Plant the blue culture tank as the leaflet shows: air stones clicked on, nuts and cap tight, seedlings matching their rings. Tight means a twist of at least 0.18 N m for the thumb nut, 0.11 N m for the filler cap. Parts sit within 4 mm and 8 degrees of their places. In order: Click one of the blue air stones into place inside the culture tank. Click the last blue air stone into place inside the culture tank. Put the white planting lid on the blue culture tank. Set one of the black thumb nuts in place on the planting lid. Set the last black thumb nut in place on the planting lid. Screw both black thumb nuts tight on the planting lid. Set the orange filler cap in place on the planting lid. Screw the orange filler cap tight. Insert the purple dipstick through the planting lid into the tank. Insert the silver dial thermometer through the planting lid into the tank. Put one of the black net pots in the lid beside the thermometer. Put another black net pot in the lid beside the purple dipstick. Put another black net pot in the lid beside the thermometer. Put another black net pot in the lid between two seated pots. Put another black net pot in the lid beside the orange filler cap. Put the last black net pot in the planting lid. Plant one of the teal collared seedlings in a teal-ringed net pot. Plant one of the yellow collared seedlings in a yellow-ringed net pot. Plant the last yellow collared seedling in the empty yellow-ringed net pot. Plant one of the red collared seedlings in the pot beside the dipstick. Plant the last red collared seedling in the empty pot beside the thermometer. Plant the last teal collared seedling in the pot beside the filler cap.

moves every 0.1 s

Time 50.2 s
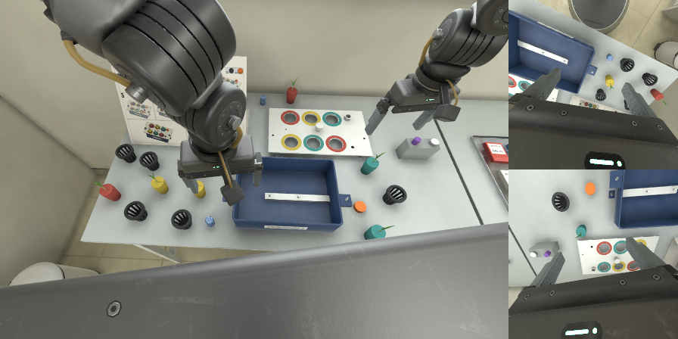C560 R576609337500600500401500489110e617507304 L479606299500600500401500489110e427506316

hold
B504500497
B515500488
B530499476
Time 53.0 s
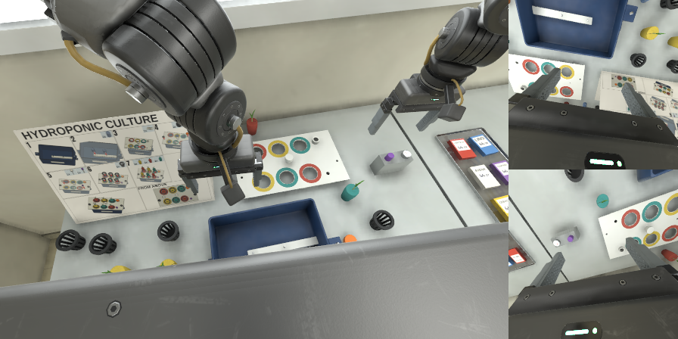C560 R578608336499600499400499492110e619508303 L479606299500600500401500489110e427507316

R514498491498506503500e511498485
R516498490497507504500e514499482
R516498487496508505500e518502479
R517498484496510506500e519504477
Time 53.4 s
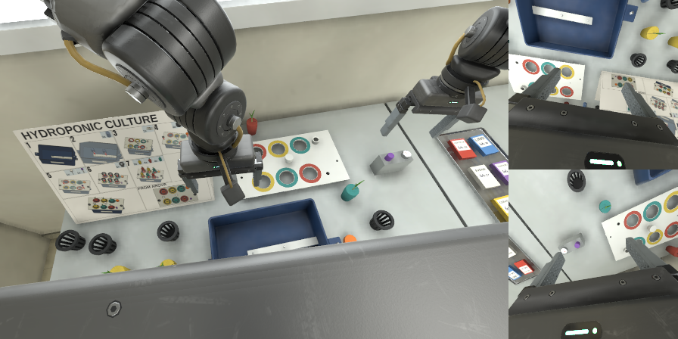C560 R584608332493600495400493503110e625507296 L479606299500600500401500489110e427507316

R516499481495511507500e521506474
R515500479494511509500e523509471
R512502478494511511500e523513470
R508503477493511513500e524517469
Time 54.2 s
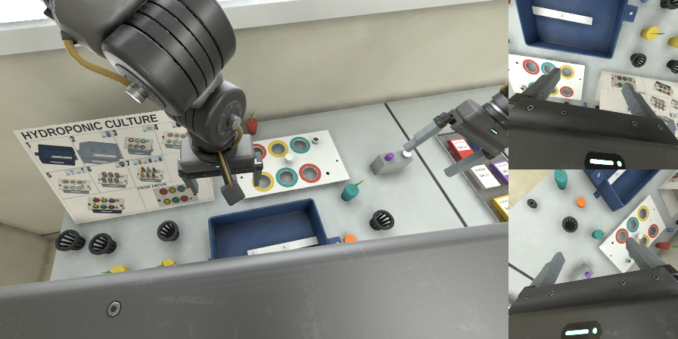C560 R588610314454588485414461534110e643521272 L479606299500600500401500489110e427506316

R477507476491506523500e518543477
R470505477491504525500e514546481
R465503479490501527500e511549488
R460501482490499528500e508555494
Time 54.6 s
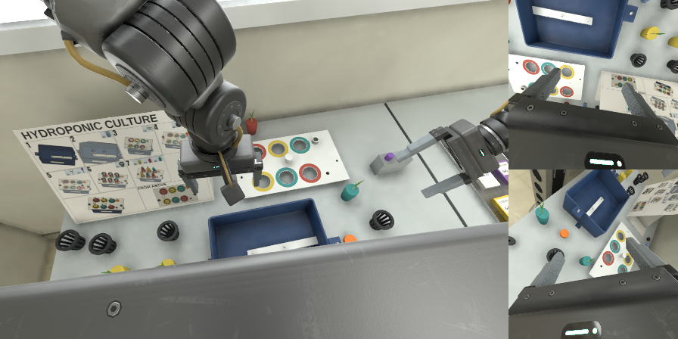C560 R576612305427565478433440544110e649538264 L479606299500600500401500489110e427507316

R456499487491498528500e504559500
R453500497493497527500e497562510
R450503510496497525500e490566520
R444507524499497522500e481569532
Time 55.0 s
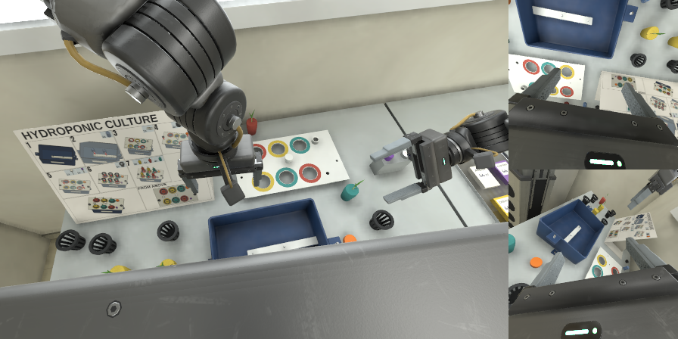C560 R558613306410534471456423547110e648562267 L479606299500600500401500489110e427506316

R440509531499497519500e473565541
R437507533500496515500e466554547
R432503529501494512500e460545552
R427499525502492510500e453535557
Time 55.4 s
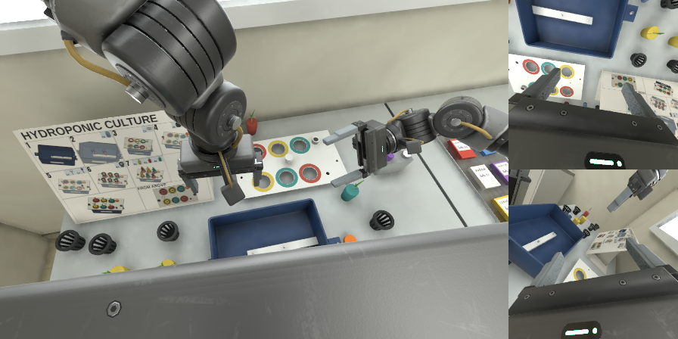C560 R533615318408515464469416544110e635585285 L479606299500600500401500489110e427506315

R426497520503490506500e448523561
R427497515506488502500e445509562
R434499510509486497500e445496559
R441501505512486493500e445484557
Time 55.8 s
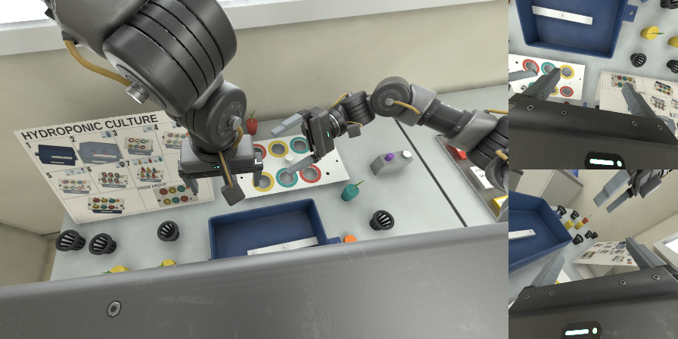C560 R506614323415517450464412531110e614590310 L479606299500600500401500489110e427506316

R448503503515486490500e446475552
R455504502516486488500e447466547
R462505503518486486500e447459542
R468506505519487485500e448454536
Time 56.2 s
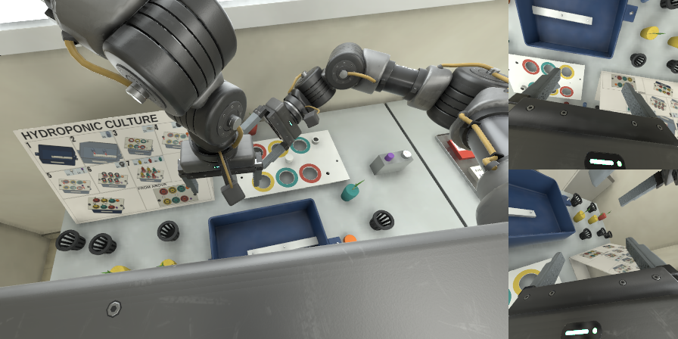C560 R488616325431542441446416503110e593578329 L479606299500600500401500489110e427507316

R474506508520487485500e448450530
R481505511520488485500e451449523
R486504515521489484500e451448518
R491503518521491484500e455447511
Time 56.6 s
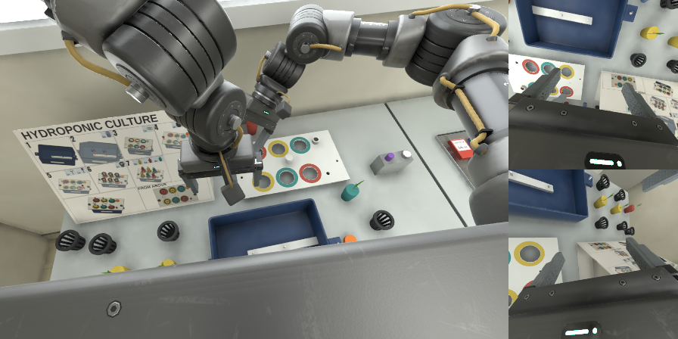C560 R481618330452570447432432472110e574559339 L479606299500600500401500489110e427506316

R495501522521492484500e457449507
R499498525521492485500e459450501
R502496527520493485500e462455498
R504493527520494486500e464456494
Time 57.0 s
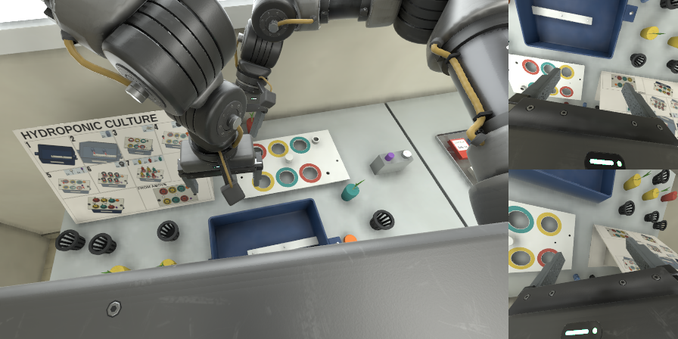C560 R481617340473590465424458450110e558540340 L479606299500600500401500489110e427507316

R504490527519495487500e468460492
R505489526517495488500e473466491
R506487526515496490500e475469490
R507487524514497491500e478473490
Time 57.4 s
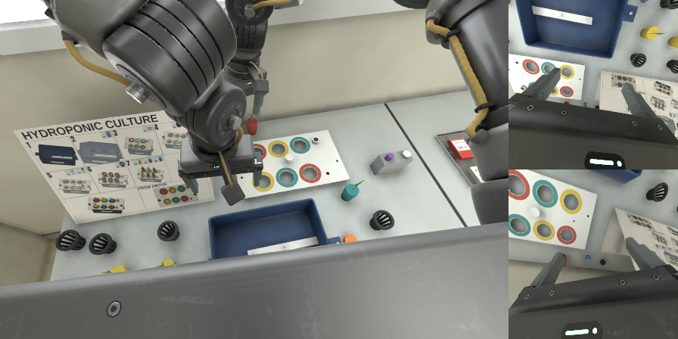C560 R483613350489598484423482439110e546526337 L479606299500600500401500489110e427507316

R506488520512498492500e482477490
R505488517511499493500e484481491
R504489514509499494500e487484492
R503492510506499496500e490489494
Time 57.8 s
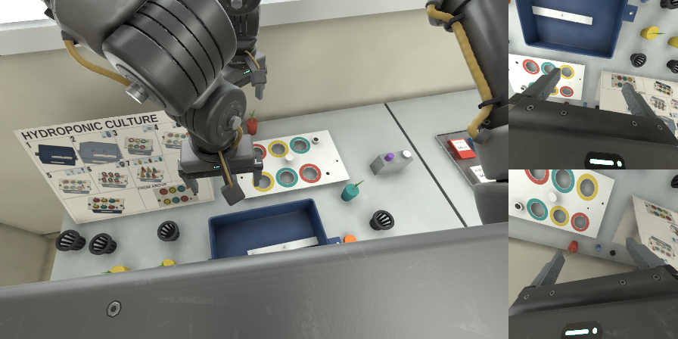C560 R485609356499600498423497436110e540518334 L479606299500600500401500489110e427507316

R502495506503499498500
R501497503502500499500
hold
hold
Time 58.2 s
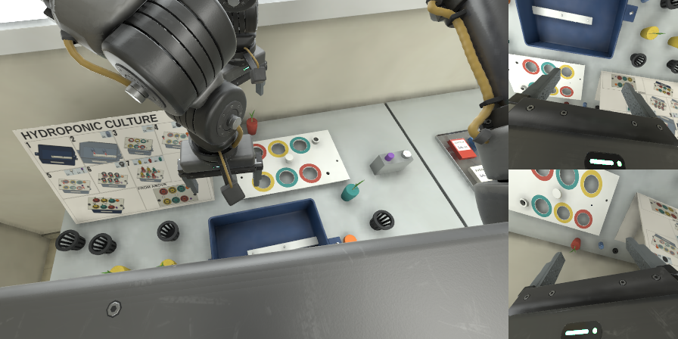C560 R485607357500600500424500436110e539516333 L479606299500600500401500489110e427506316

hold
R494512505501500501460 L485505501
R488525511503500503460 L470511503
R482538516505500504460 L455518506
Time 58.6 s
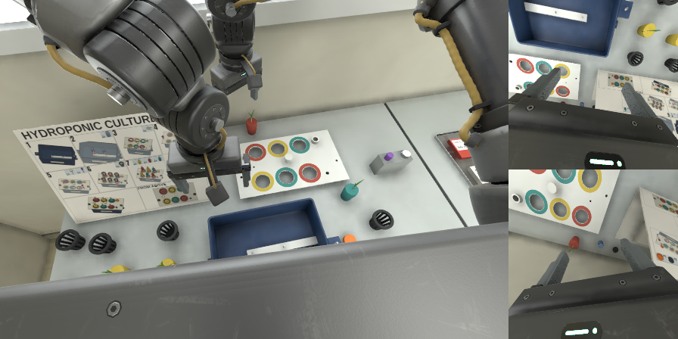C560 R482613360497600503424500436086e537519334 L471608300500600500401500489110e422508317

R478543519506500505460 L449521507
R477547520506500505465 L453523506
R478547520506500506500e484537504 L463522503e466519501
R479547520507500506500 L480514501
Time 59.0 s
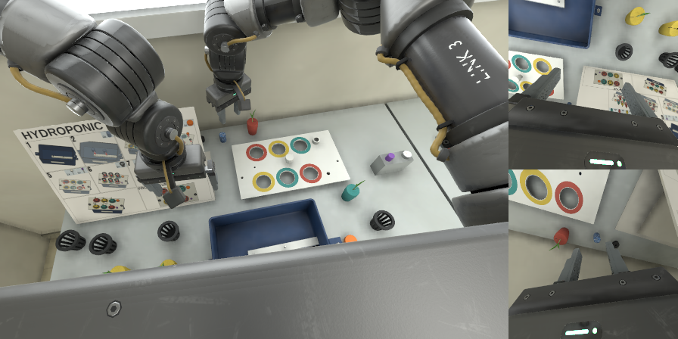C560 R475632368491599510423500436043e532534336 L455617302501600500401501489110e406517317

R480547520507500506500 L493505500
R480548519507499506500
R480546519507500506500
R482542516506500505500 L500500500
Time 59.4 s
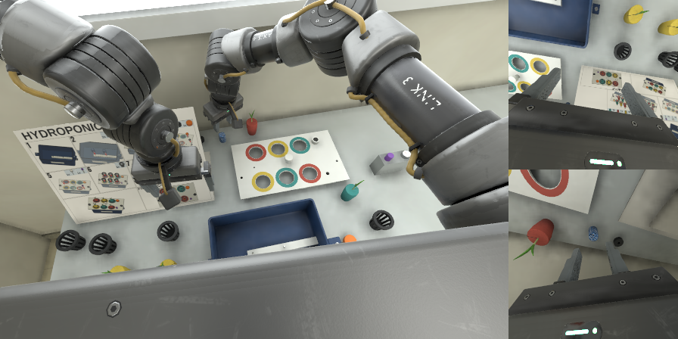C560 R466650375484597518424500435043e525550336 L454618302500600500401500489110e404517317

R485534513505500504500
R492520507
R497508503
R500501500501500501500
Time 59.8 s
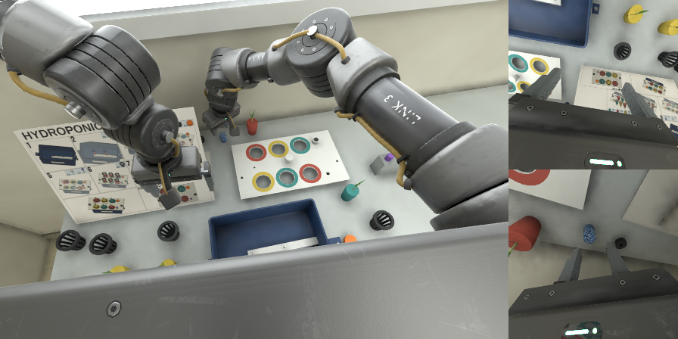C560 R464657378482596521424500435043e522559334 L454618302500600500401500489110e404517317

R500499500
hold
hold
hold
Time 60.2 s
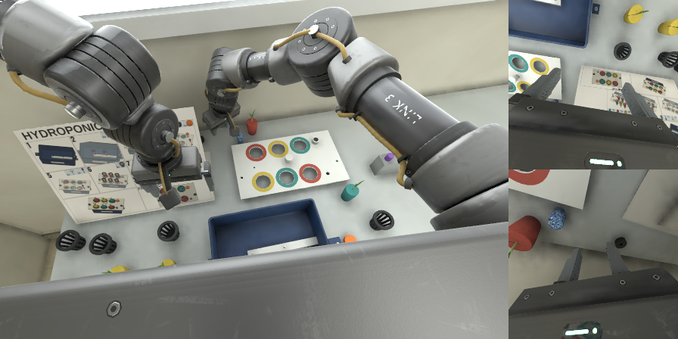C560 R464657378481596522424500435043e522559334 L454618302500600500401500489110e404517317

R506499500502485494500e501503500
R512498499504469488500e498502501
R516498499504460485500e498500500
R516498499503459484500e495499498 L500500500
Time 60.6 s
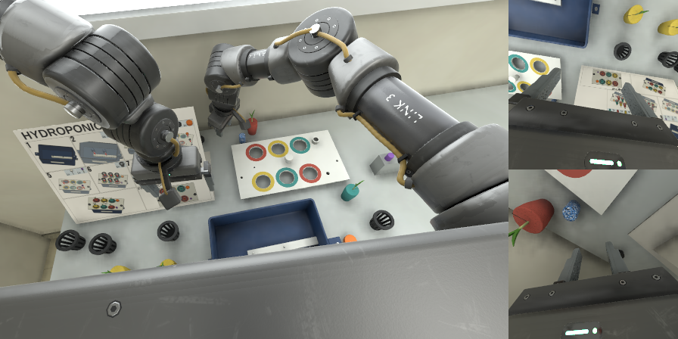C560 R468657378488597520455512411043e522559334 L454618302500600500401500489110e404517317

R515498500502459484500e494500496
R514499499501458485500e493500497
R515499499500458485500e494500496
R516499499499458485500e493502496
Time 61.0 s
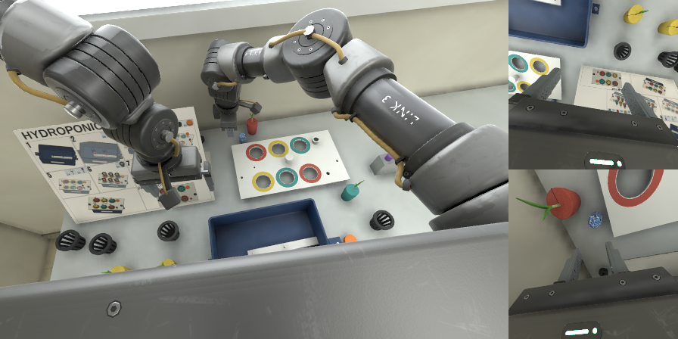C560 R474656377497599516513517402043e520559333 L454618302500600500401500489110e404517317

R516499500498458486500e493502496
R515500499497458486500e492504495
R514503499496458487500e490509495
R512505499495460488500e487513493
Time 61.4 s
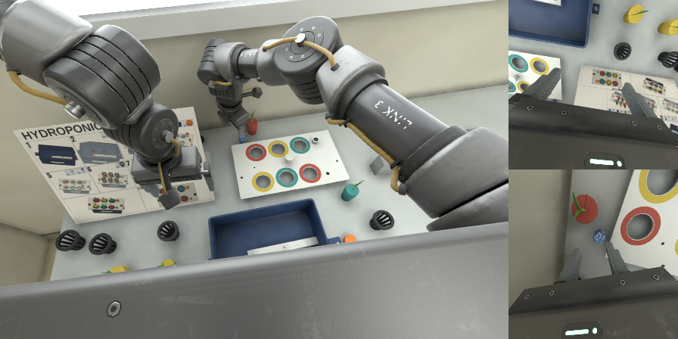C560 R480657377507599513565505425043e517561332 L454618302500600500401500489110e404517317

R508504499496474492500e490510494
R503502499499489496500
hold
R500500500
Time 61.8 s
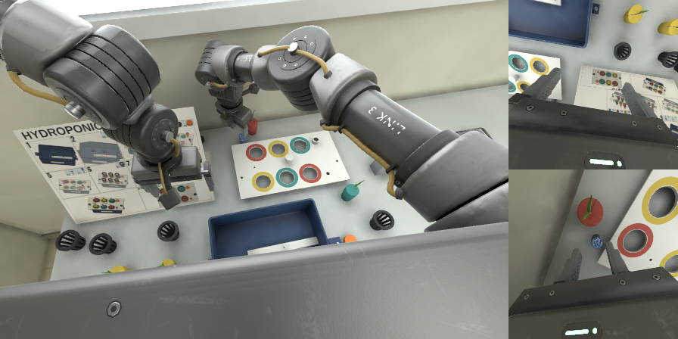C560 R481657377510599512577500436043e515563330 L454618302500600500401500489110e404517317

R500499500500500500500
hold
R500500500
R503500501503495498500
R507499501509486494500
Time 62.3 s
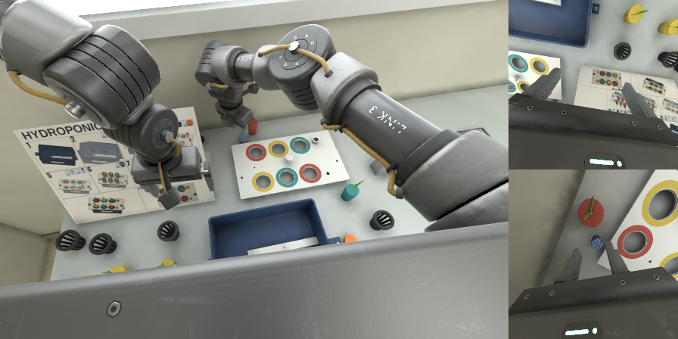C560 R482657377511598515580500440043e515563330 L454618302500600500401500489110e404517317

R508498501511483493500
R505498500507489495500
hold
R500500500
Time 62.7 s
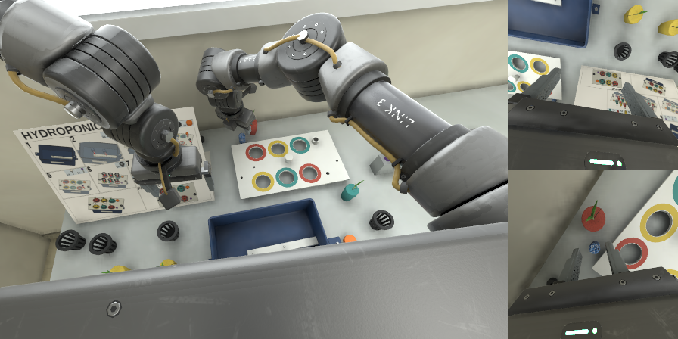C560 R483657378515596525587500451043e518560332 L454618302500600500401500489110e404517318

hold
R500502500
R500512500e501514497
R500523499e498526495
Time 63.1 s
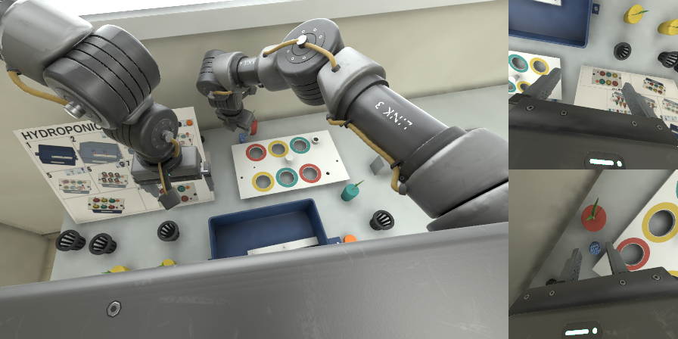C560 R483660378514596525587500450043e518562332 L454618302500600500401500489110e404517318

R501527499501500500500e498530495
R500522500e499524494
R500512500
hold
